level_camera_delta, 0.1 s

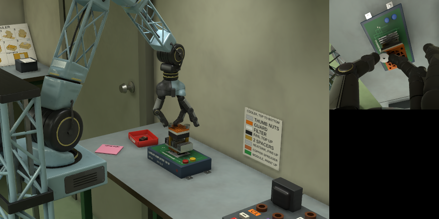R 21 712 1987, 0 100 0, 99 0 16, 18, tips 0 -22 176, 30 94 177, 0 19 178, -30 98 175. Camera 896, 0 32 95, 100 0 0

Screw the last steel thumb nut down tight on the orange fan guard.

R500499501500544500485t500520492i500500500m500472488r500500500
